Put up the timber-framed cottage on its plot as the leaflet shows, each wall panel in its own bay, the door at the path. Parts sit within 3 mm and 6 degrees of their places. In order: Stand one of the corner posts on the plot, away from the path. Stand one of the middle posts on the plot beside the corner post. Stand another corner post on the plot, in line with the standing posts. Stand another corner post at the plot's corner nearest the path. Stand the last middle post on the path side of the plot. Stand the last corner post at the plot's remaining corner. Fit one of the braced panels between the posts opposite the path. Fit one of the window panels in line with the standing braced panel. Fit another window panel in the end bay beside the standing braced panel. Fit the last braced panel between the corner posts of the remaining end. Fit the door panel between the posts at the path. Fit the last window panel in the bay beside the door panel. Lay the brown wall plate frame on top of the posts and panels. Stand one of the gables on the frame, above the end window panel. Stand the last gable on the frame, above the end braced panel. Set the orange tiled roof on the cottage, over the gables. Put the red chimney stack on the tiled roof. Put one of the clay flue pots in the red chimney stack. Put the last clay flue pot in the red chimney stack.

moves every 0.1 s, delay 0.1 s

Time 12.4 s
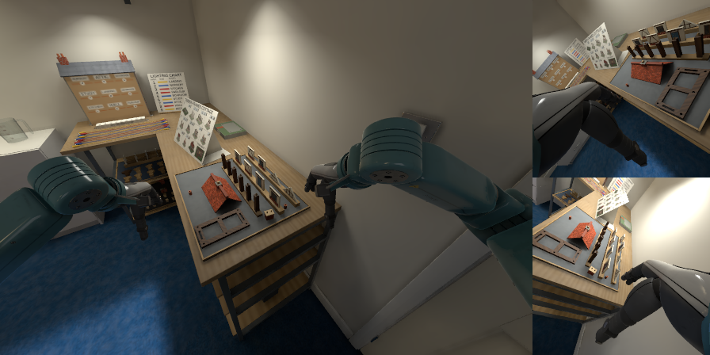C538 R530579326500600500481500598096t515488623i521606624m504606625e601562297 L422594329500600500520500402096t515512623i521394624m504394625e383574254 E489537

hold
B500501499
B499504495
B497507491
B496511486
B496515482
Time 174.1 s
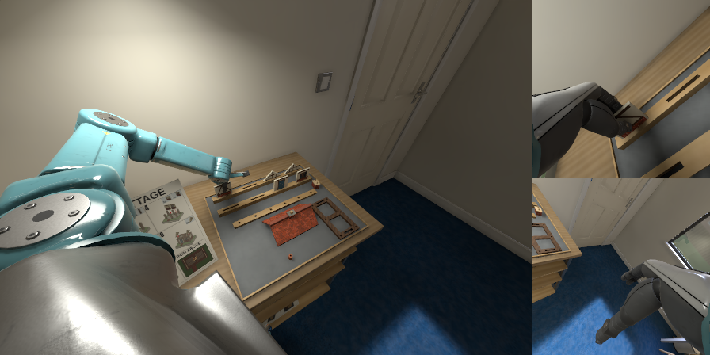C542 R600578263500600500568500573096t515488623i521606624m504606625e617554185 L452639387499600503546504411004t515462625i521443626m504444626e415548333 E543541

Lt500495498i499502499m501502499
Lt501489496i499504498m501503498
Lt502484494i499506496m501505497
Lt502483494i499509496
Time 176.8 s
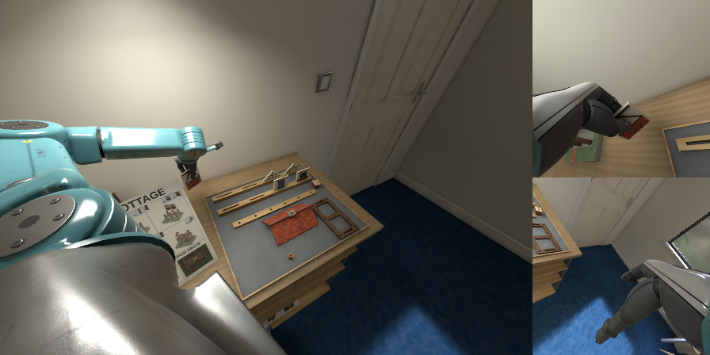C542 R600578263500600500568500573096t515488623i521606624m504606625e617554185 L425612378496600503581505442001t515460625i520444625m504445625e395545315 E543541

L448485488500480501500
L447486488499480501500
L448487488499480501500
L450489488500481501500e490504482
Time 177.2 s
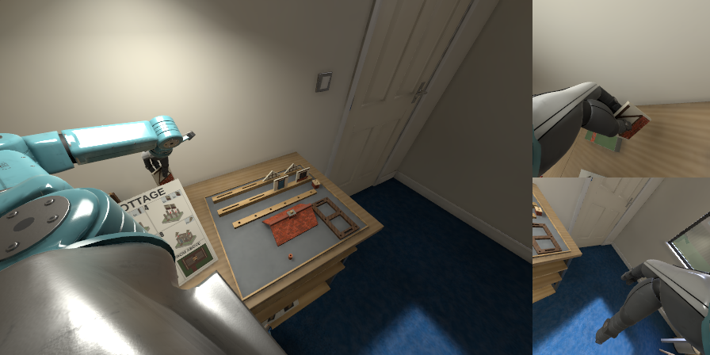C542 R600577263500600500568500573096t515488623i521606624m504606625e617554185 L403605373495600501595505468001t515461625i520444625m504445625e388545305 E543541

L452491487500481501500t501485495i500509497m500505498e493505484
L455492487500480500500
L458494487500480500500
L460495487500480501500
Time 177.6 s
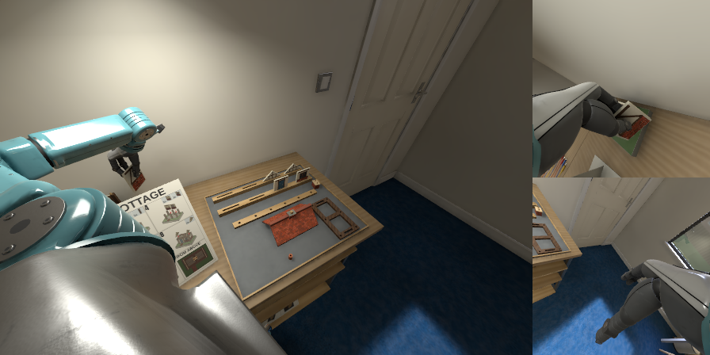C542 R600578263500600500568500573096t515488623i521606624m504606625e617554185 L382601368495600500600505497001t515460625i521444625m504444626e385547298 E543541

L462498487500480501500
L465500487500480501500e500495499
L468506487501481501500e500495501
L472511488500483501500
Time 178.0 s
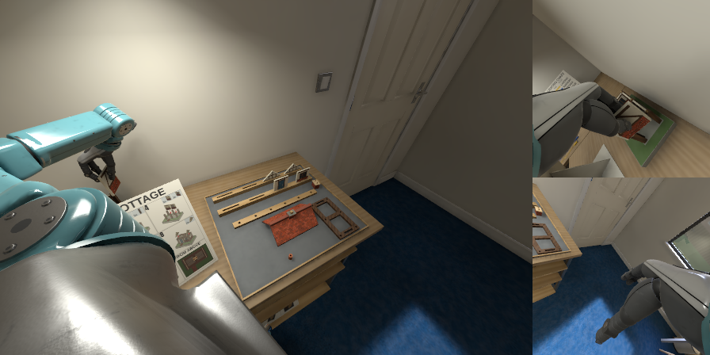C542 R600578263500600500568500573096t515488623i521606624m504606625e617554185 L366600362495600498596506527001t515460625i521444626m504444626e384546297 E543541

L483517492500488500500
L493519497
L498512500500499501500
L500504500
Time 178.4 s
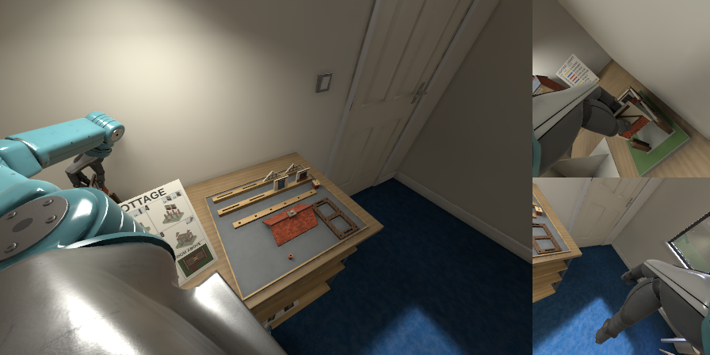C542 R600578263500600500568500573096t515488623i521606624m504606625e617554185 L358607358495600497590506543001t515460625i521444626m504444626e385547299 E543541

hold
hold
hold
L500502500501499500500
L501504500
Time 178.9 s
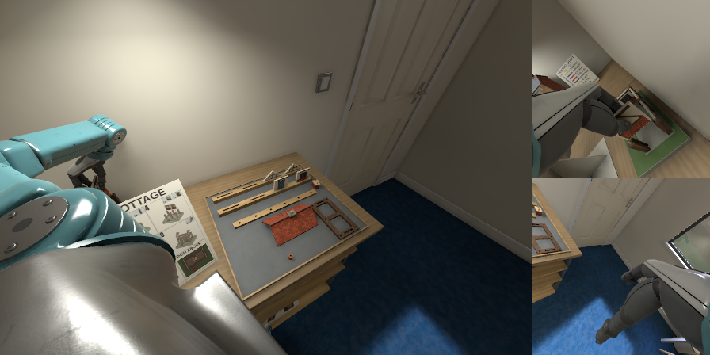C542 R600578263500600500568500573096t515488623i521606624m504606625e617554185 L357608358494600497590506543001t515460625i521444626m504444626e385547299 E543541

L500506500
L500507500
L500508500
L500508500
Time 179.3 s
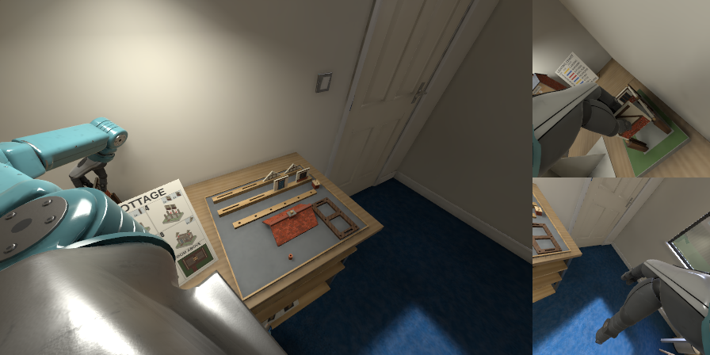C542 R600578263500600500568500573096t515488623i521606624m504606625e617554185 L358610358494600498590506544001t515460625i521444626m504444626e386547299 E543541

L500508500
L500507500
hold
hold
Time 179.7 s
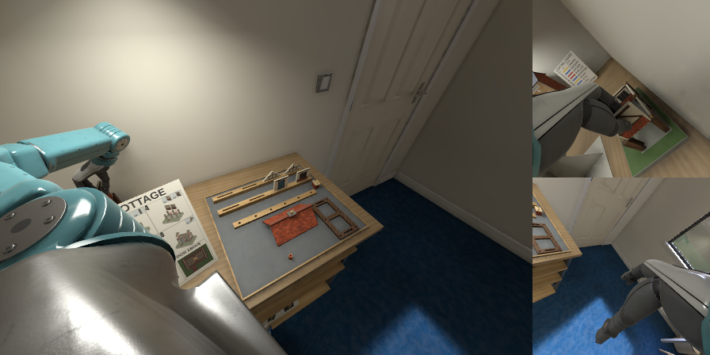C542 R600578263500600500568500573096t515488623i521606624m504606625e617554185 L358614358494600498589506544001t515460625i521444626m504444626e386548300 E543541

hold
hold
hold
L500508500
L500517500
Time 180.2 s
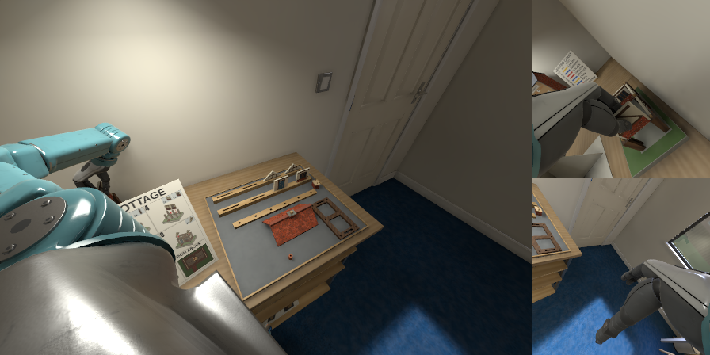C542 R600578263500600500568500573096t515488623i521606624m504606625e617554185 L358614358494600498590506544001t515460625i521444626m504444626e386548300 E543541

L500524501
L500527501499499499500
L500528500
L501527500e506508508
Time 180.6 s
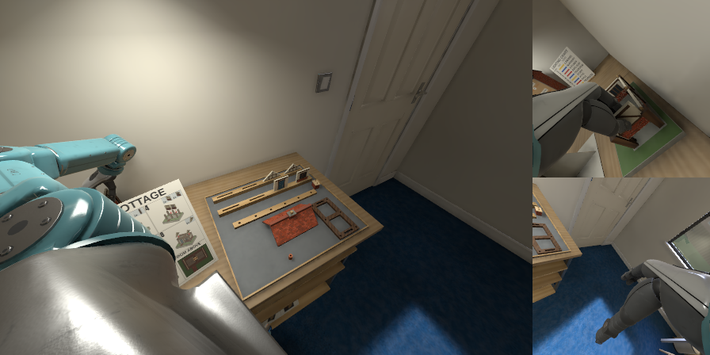C542 R600578263500600500568500573096t515488623i521606624m504606625e617554185 L358625359495600497589506545001t515460625i521444626m504444626e388549304 E543541

L500521500e505506507
L500514500
L500506500
hold
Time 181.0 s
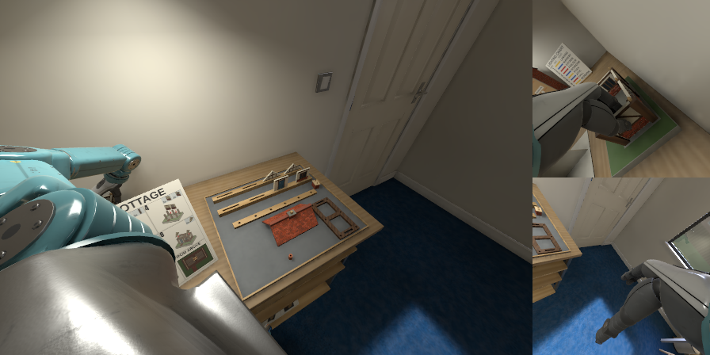C542 R600578263500600500568500573096t515488623i521606624m504606625e617554185 L358633358495600497589506545001t515460625i521444626m504444626e390551308 E543541

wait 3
L500501500t500493498i500505499m500503499
Lt499500500i500501500m500501500
Lt500501500i500499500m500499500
Lt500501500i500498500m500498500
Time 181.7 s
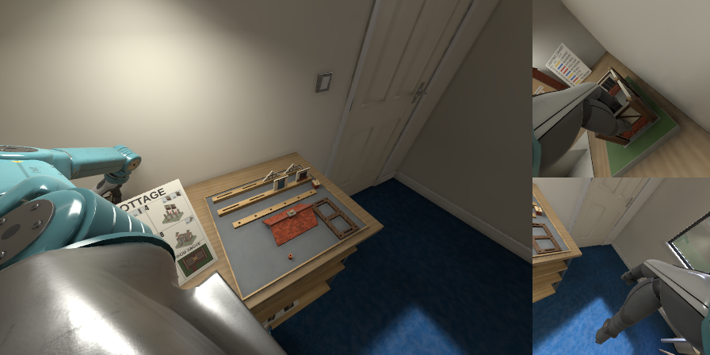C542 R600578263500600500568500573096t515488623i521606624m504606625e617554185 L358633358495600497589506545003t515462625i521444626m504444626e390551308 E543541

Lt500501500i500497500m500497500
L500500500t500502500i500497500m500497500
Lt500509499i500492499m500492499
Lt500509499
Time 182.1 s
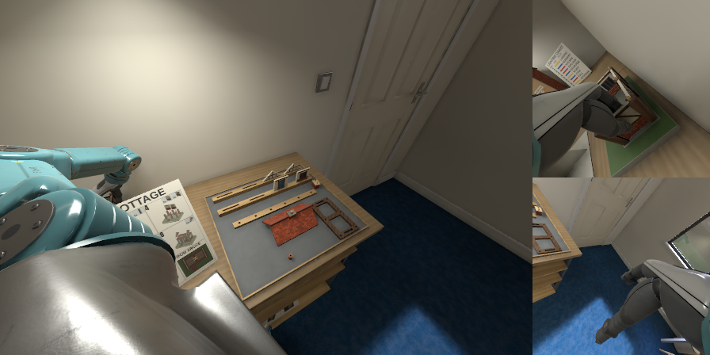C542 R600578263500600500568500573096t515488623i521606624m504606625e617554185 L358633358495600497589506545008t515463625i521441626m504441626e390551308 E543541

Li500495500
hold
hold
hold
L500496500
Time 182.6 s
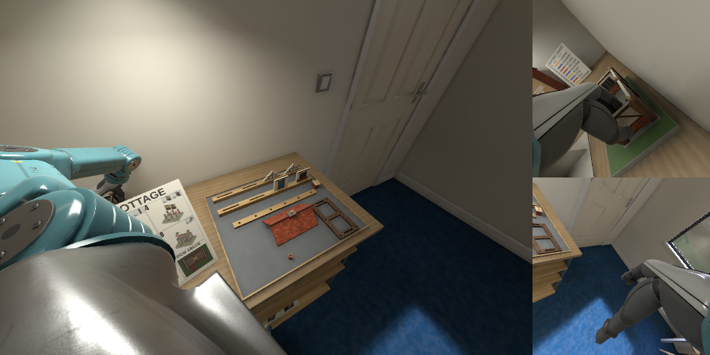C542 R600578263500600500568500573096t515488623i521606624m504606625e617554185 L358633358495600497589506545022t515472624i521435626m504434625e390551308 E543541

L500487500
L500477500
L500467500
L500466500
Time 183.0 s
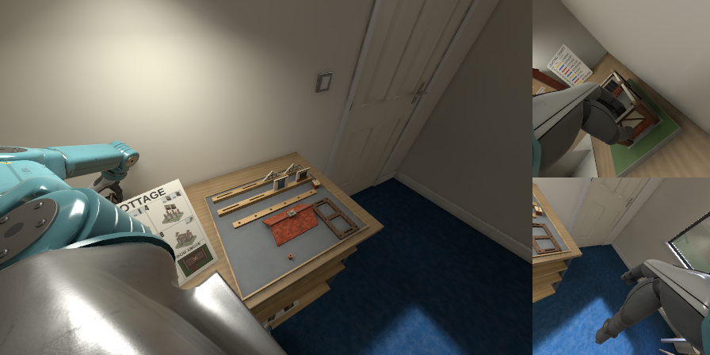C542 R600578263500600500568500573096t515488623i521606624m504606625e617554185 L358627358495600497589506545022t515472624i521435626m504434625e389550305 E543541

L500472500
L500482500
hold
hold
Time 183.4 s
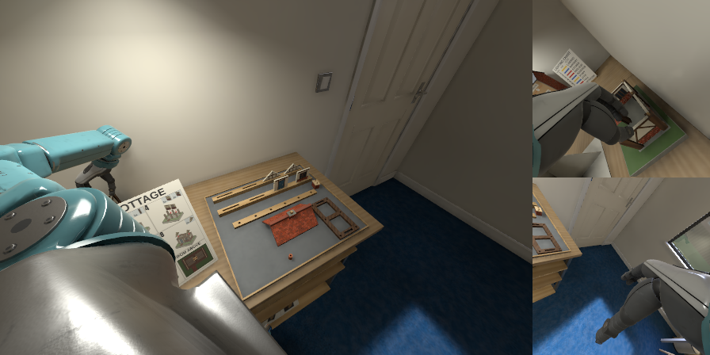C542 R600578263500600500568500573096t515488623i521606624m504606625e617554185 L358616358495600497589506545022t515472624i521435626m504434625e386547301 E543541

hold
L500500500
B501499501
B509496506
B522491514
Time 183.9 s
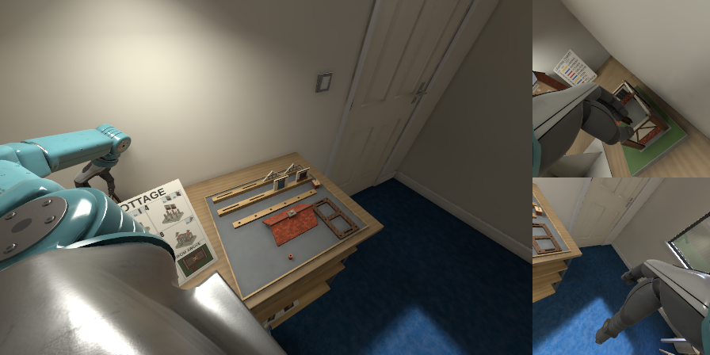C542 R600578263500600500568500573096t515488623i521606624m504606625e617554185 L358615358495600497589506545022t515472624i521435626m504434625e387547301 E543541

B536486523
B545482530
B548481532
B545483530
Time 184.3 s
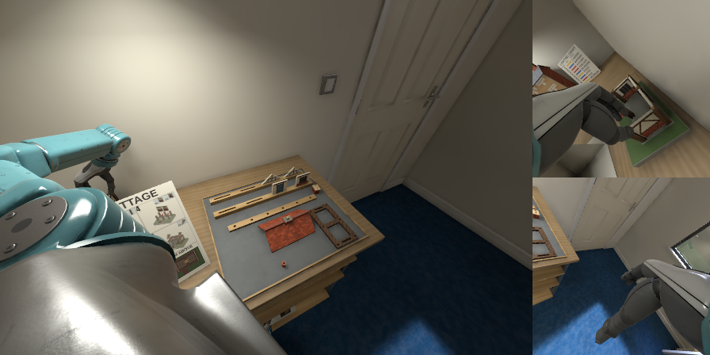C542 R600578263500600500568500573096t515488623i521606624m504606625e617554185 L358615358495600497589506545022t515472624i521435626m504434625e386547301 E543541

B536486524
B522491515
hold
hold
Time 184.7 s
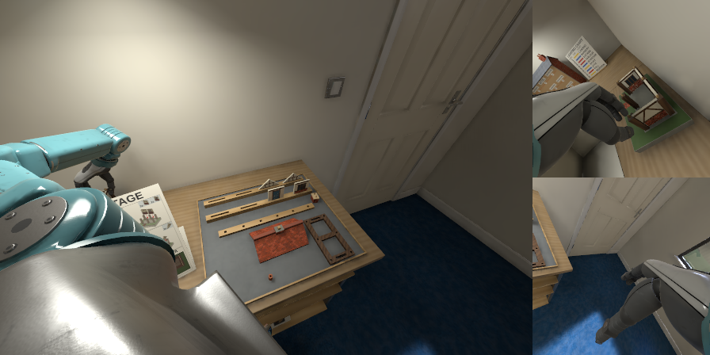C542 R600578263500600500568500573096t515488623i521606624m504606625e616554184 L357615358495600497589506545022t515472624i521435626m504434625e385547301 E543541

hold
hold
hold
hold
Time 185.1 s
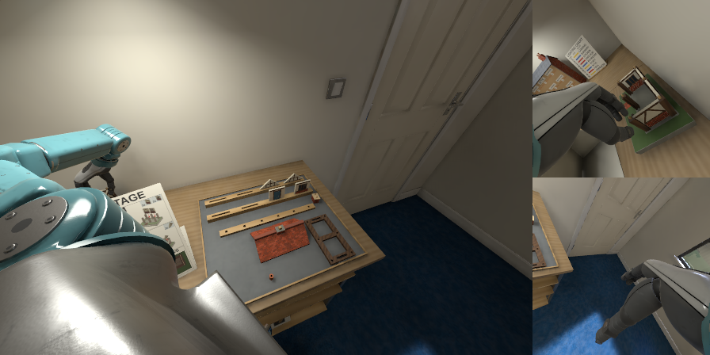C542 R600578263500600500568500573096t515488623i521606624m504606625e617554185 L358615358495600497589506545022t515472624i521435626m504434625e387547301 E543541

hold
hold
hold
L506494500500503500500
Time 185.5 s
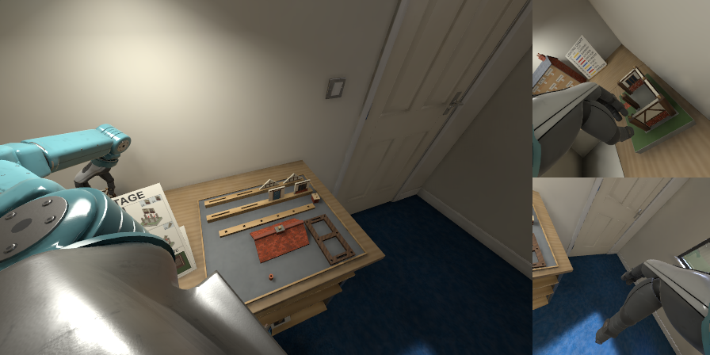C542 R600578263500600500568500573096t515488623i521606624m504606625e617554185 L358615358495600497589506545022t515472624i521435626m504434625e386547301 E543541

L513488499499506500500
L523485498499512500500
L533486499498517499500
L537489500498519499500
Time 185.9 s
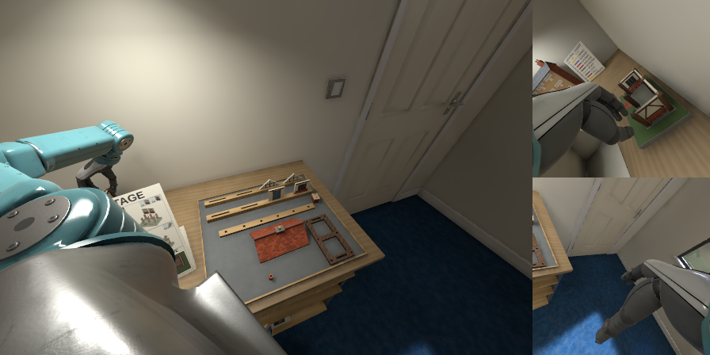C542 R600578263500600500568500573096t515488623i521606624m504606625e617554185 L363611358495600497593506536022t515472624i521435626m504434625e385546298 E543541

L538491501498519499500
L538493503498519499500
L539494504498519499500
L539494506498519500500e502500505
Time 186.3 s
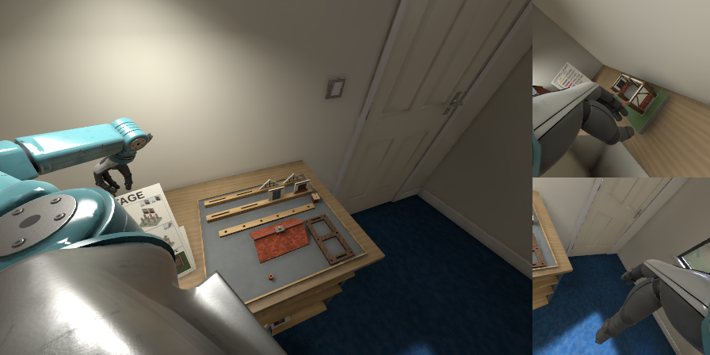C542 R600578263500600500568500573096t515488623i521606624m504606625e617554185 L379607358494600496600506508022t515472624i521435626m504434625e384544295 E543541

L539495507498519500500e503500508
L539496508498519500500e504500510
L540496509498519500500e506499514
L541496510498520500500
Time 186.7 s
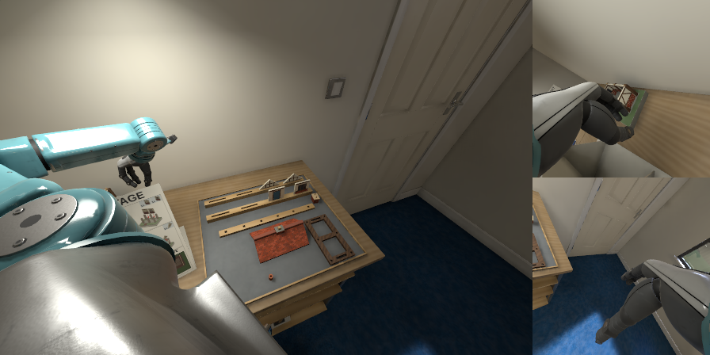C542 R600578263500600500568500573096t515488623i521606624m504606625e617554185 L396605361492600495598506479022t515472624i521435626m504434625e385544298 E543541

L541497511498520500500
L542498511498519500500
L544497512499519500500
L545498514499519500500
